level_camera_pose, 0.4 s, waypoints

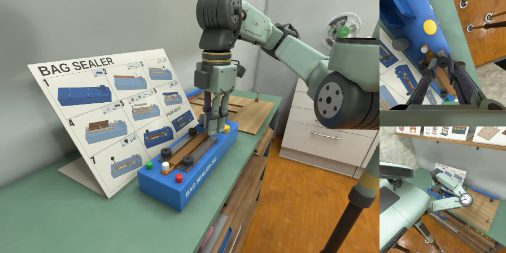R 57 212 438, 0 100 0, 53 0 -85, 22. Base. Camera 323, 0 45 89, 100 0 0
R514553359500600500553500415022 B500500500

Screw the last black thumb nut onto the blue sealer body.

R514555360500600500552500415000
